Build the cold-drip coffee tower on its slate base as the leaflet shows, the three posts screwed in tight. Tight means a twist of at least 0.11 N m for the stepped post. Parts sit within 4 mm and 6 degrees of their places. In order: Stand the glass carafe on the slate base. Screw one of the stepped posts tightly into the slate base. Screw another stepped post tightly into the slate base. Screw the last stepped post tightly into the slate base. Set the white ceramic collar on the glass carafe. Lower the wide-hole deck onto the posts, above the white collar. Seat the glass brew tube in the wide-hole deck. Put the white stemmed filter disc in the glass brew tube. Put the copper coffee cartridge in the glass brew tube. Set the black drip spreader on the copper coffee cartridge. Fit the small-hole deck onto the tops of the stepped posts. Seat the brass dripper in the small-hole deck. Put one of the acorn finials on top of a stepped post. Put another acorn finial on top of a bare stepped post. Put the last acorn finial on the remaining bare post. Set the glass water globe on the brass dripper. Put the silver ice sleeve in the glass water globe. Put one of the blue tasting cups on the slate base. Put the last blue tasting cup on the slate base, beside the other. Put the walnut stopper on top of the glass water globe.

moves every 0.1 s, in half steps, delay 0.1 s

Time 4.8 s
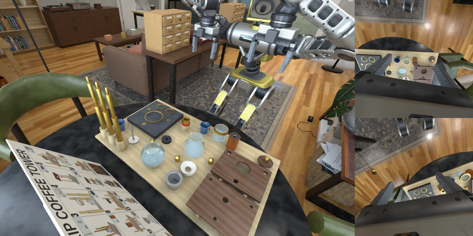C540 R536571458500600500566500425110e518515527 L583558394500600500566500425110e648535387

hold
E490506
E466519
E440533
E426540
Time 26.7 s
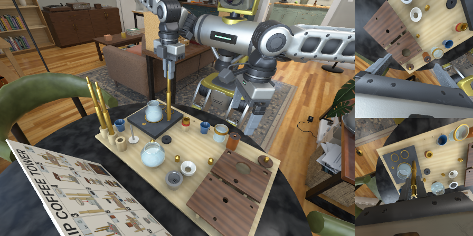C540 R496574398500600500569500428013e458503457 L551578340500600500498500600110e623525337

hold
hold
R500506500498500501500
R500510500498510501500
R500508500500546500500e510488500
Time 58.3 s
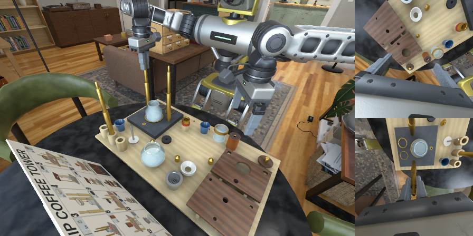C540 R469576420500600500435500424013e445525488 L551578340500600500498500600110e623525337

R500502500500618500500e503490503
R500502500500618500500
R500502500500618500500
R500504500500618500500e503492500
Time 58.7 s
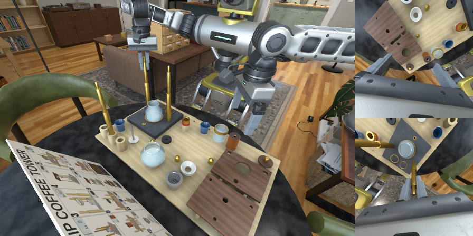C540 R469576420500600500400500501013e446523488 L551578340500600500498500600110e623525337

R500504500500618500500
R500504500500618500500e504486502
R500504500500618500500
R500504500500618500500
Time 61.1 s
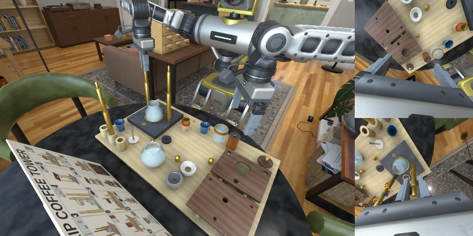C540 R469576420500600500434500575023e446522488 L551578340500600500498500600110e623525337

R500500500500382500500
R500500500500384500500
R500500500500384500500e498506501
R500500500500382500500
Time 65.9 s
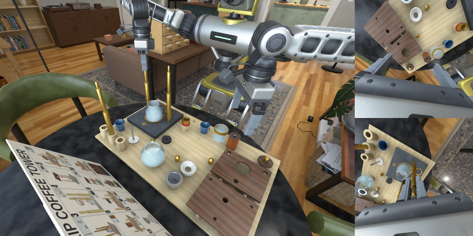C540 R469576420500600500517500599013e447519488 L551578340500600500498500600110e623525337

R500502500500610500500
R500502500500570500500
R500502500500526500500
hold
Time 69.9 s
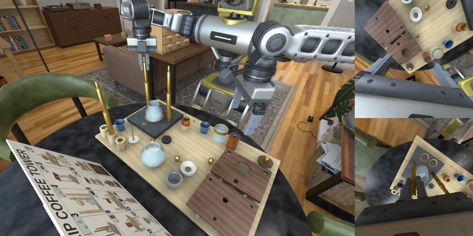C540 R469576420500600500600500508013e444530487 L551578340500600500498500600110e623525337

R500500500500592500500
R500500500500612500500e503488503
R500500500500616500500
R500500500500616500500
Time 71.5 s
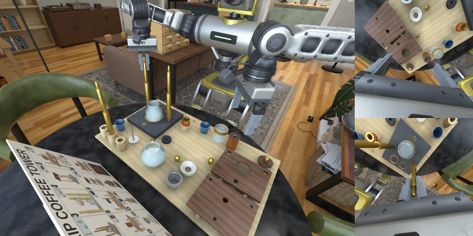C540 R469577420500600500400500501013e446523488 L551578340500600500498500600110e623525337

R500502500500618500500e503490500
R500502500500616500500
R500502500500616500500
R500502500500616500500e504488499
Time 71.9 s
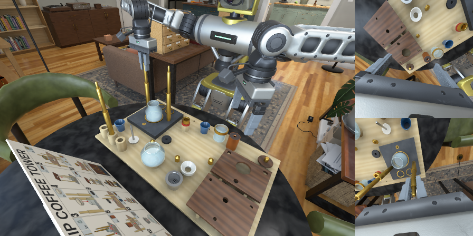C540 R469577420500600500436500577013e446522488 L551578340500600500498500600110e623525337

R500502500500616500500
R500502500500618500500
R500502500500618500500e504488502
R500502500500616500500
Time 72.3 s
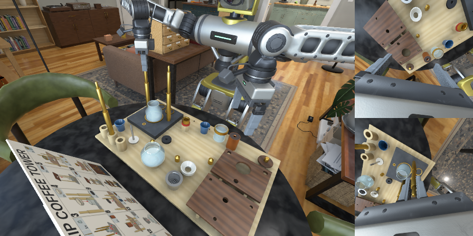C540 R469577420500600500517500599013e447519488 L551578340500600500498500600110e623525337

R500502500500608500500
R500502500500570500500
hold
R500502500500504500500
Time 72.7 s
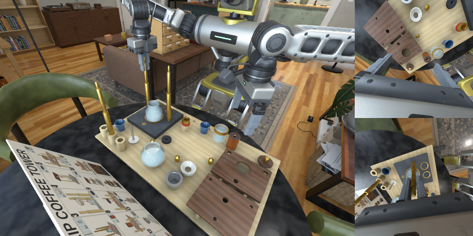C540 R469577420500600500572500570013e448518488 L551578340500600500498500600110e623525337

hold
R500502500500500500515
R500502500500500500510
R500502500499490498500
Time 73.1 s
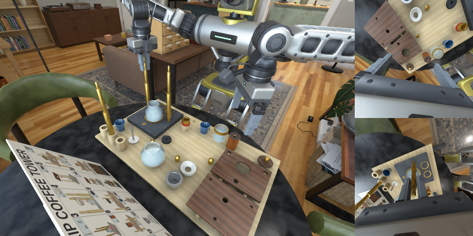C540 R469577420500600500572500569023e448518488 L551578340500600500498500600110e623525337

R499500498499450498500
R500498500500406500500e499504498
R500500500500386500500
R500500500500382500500
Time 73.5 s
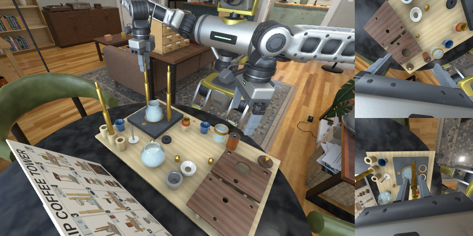C540 R469577420500600500524500597023e447519488 L551578340500600500498500600110e623525337

R498500501500380500500e497508500
R500500500500380500500
R500500500500380500500
R500500500500382500500
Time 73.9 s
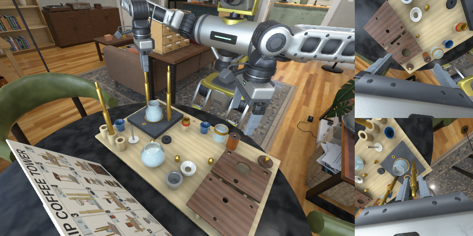C540 R469577420500600501440500580023e446522488 L551578340500600500498500600110e623525337

R499500498500382500500e497506500
R500500500500380500500
R500500500500380500500
R500500500500380500500e497508503
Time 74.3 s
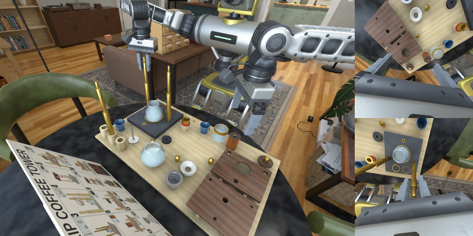C540 R469577420500600501400500505023e446524488 L551578340500600500498500600110e623525337

R500500500499380498500
R500500500500382500500
R500500500500382500500e497508500
R500500500500380500500
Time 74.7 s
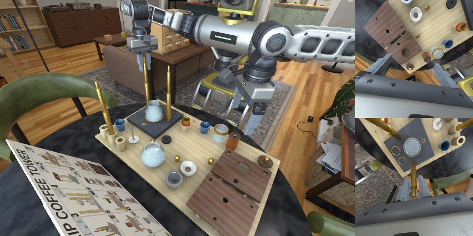C540 R469577420500600500433500426023e445526487 L551578340500600500498500600110e623525337

R500500500500380500500
R500500500500380500500e499508498
R500500500500382500500
R500500500500390500500
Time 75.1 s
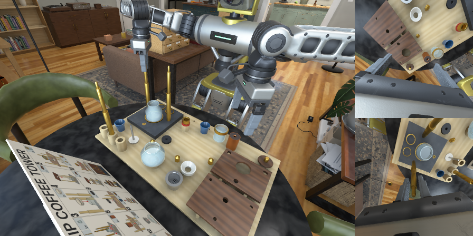C540 R469577420500600500514500401023e445528487 L551578340500600500498500600110e623525337

R500500500500430500500e500500500
R500500500500472500477
hold
hold
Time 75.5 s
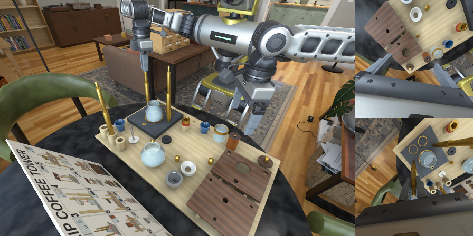C540 R469577420500600500545500411013e445528487 L551578340500600500498500600110e623525337

hold
R500500500502510499500
R500500500502550499500
R501502502500594500500
R501502502500614500500e503490503
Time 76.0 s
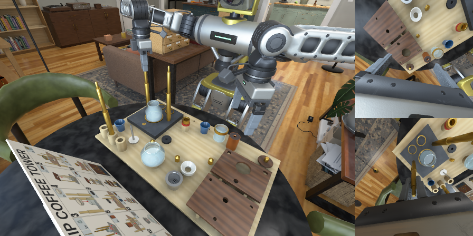C540 R469577420500600500521500402013e445528487 L551578340500600500498500600110e623525337

R500502500500618500500
R500502500500620500500
R500502500500620500500
R500502500500620500500e503490500
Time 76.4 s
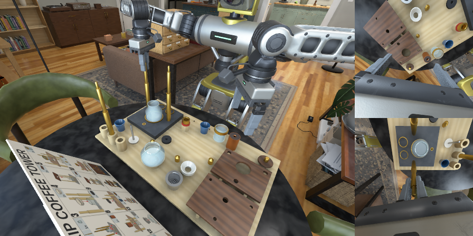C540 R469577420500600500439500421013e445526488 L551578340500600500498500600110e623525337

R502502499500618500500
R502502499500618500500
R499502498500620500500e503490503
R499502498500620500500
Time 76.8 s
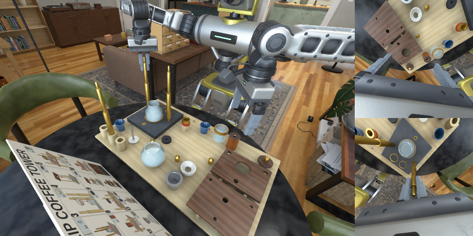C540 R469577420500600500400500497013e446524488 L551578340500600500498500600110e623525337

R499502498500620500500
R499502498500620500500e504486502
R499502498500620500500
R499502498500620500500
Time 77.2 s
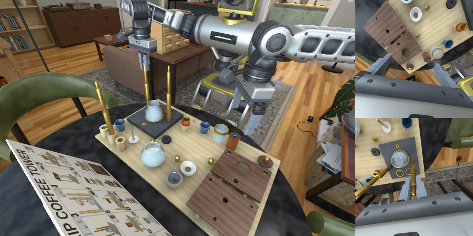C540 R469577420500600500434500575013e447521488 L551578340500600500498500600110e623525337

R499502498500620500500
R500502500500620500500e504488502
R500502500500620500500
R500502500500620500500
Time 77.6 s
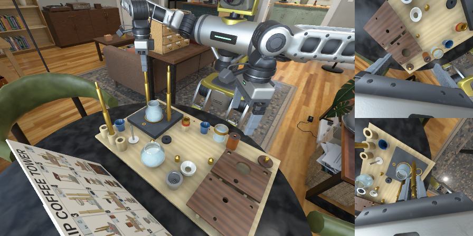C540 R469577420500600500515500599013e447519489 L551578340500600500498500600110e623525337

R500502500500614500500
R500502500500572500500e504490499
R499500498500528500500
hold
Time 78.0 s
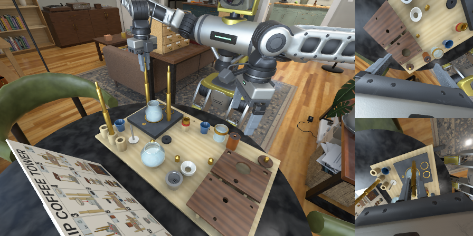C540 R469577420500600500571500570013e448518489 L551578340500600500498500600110e623525337

hold
R500500500500500500515
R500500500500500500511
hold
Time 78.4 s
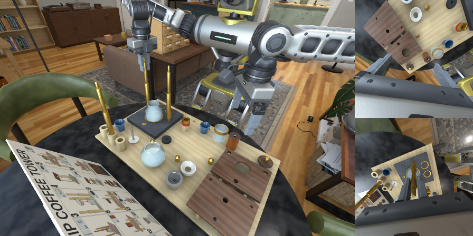C540 R469577420500600500572500570028e448518489 L551578340500600500498500600110e623525337

hold
R500498500
R500480500
R500460500
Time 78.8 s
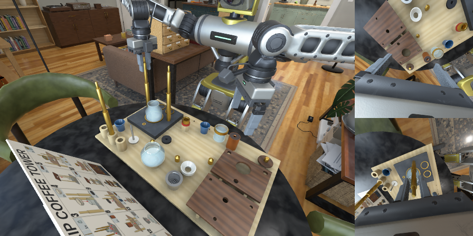C540 R469577420500600500572500569024e448517489 L551578340500600500498500600110e623525337

R500446500
R500442500
R500442500500498500500
R500446500500492500500
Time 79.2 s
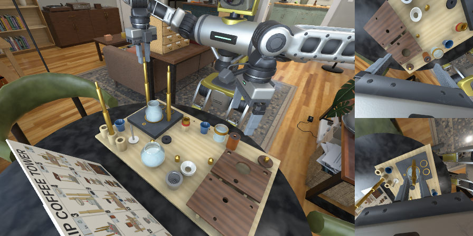C540 R469565420500600500572500570024e450514489 L551578340500600500498500600110e623525337

R496452498500476500500
R493458498500456500500
R489462493500436500500e504490492
R488466489500420500500e503490487
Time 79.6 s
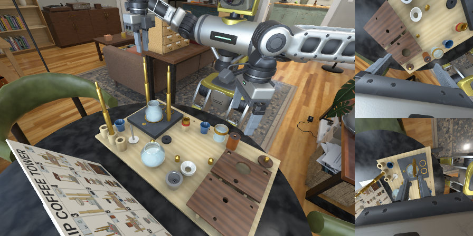C540 R468555419500600499553500585024e450512488 L551578340500600500498500600110e623525337

R488470482500414500500
R487476477500412500505
R486482473500410500500
R485488469500410500500
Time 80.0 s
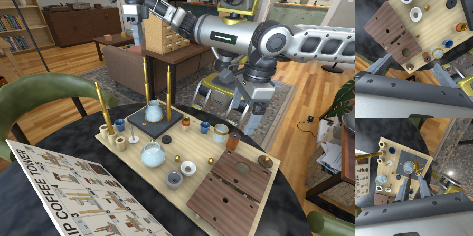C540 R466549415501600500493500600029e450511483 L551578340500600500498500600110e623525337

R485492460500412500500
R485496453500412500500e500498453
R482500447500410500500e503496451
R481502443498410501500e502504446
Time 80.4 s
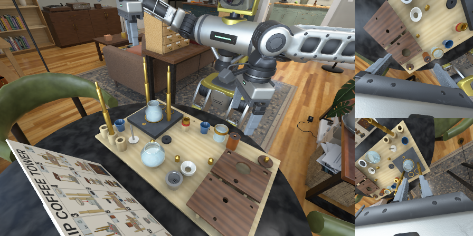C540 R462547406501600501433500574029e450511473 L551578340500600500498500600110e623525337

R480506441498412501500e501510445
R480510438498412501500e504510445
R479510437498412501500
R479512437497412500500
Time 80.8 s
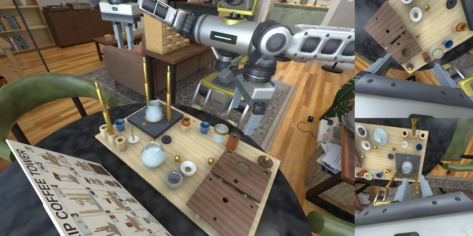C540 R458549393500600501402500518029e451513460 L551578340500600500498500600110e623525337

R477512441497410500500
R477512444498410501500
R476512449498410501500
R477512454500410500500
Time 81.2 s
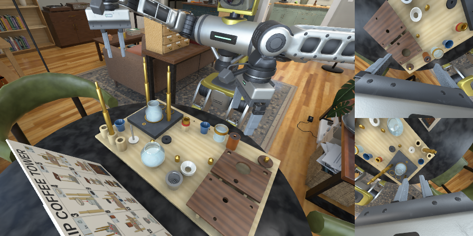C540 R453551381500600500411500454029e453517449 L551578340500600500498500600110e623525337

R475512461500410500500
R474512465498410501500
R473512470497410500500
R473512473500410500500
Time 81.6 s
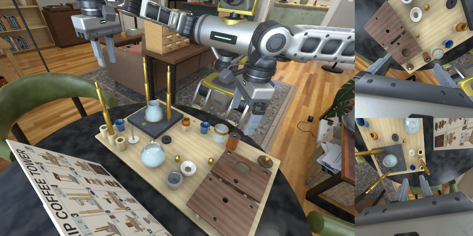C540 R448554373500600500458500409029e456520440 L551578340500600500498500600110e623525337

R472514479500408500500
R473514480498410501500
R474518485498420501500
R478522489498432501500
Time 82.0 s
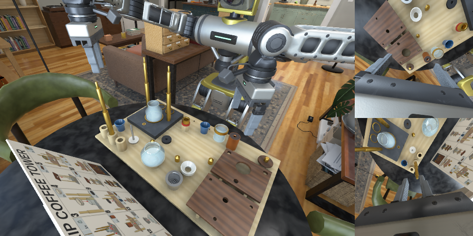C540 R442557368501600500522500402029e459522435 L551578340500600500498500600110e623525337

R485524494500452500500
R490524498500470500500
R496516498
hold
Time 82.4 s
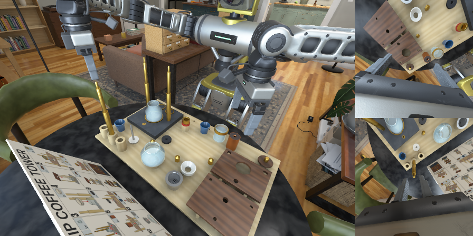C540 R439562367501600500552500414029e459524434 L551578340500600500498500600110e623525337

hold
hold
hold
R500514500500498500500
R501530502
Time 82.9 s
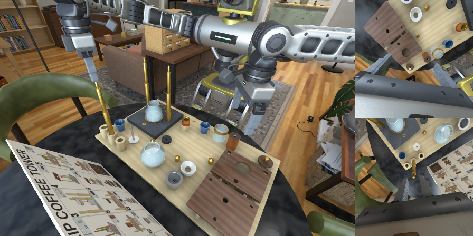C540 R439563367500600500552500415029e459525434 L551578340500600500498500600110e623525337

R501544502
R500550500500500503500
R500550500
R500546500
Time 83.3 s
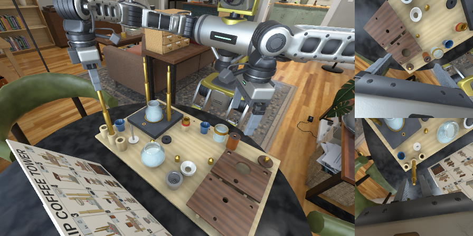C540 R439573367499600500552500415029e456530436 L551578340500600500498500600110e623525337

R500536500
R500526500
R500514500
hold
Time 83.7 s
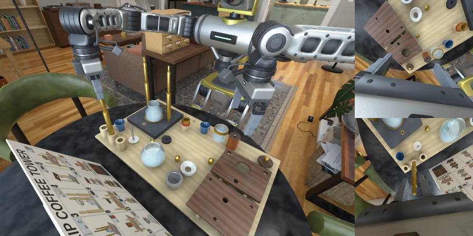C540 R439579367499600500552500415029e455533437 L551578340500600500498500600110e623525337

hold
hold
R500498500500500500471
hold
hold
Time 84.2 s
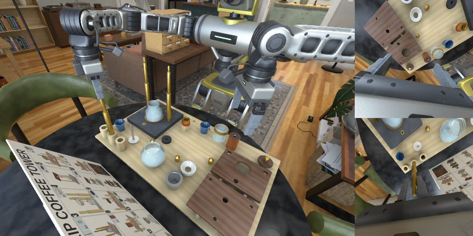C540 R439579367499600500552500415013e455533437 L551578340500600500498500600110e623525337

hold
R502490499
R502470499
R500452500
R500442500500500497500
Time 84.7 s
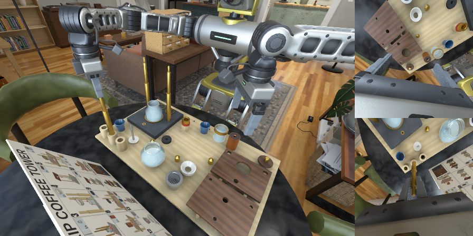C540 R439575367499600500552500415013e456530436 L551578340500600500498500600110e623525337

R501444502500498497500
R504450502
R510454512500486500500
R523454528500468500500e488472533
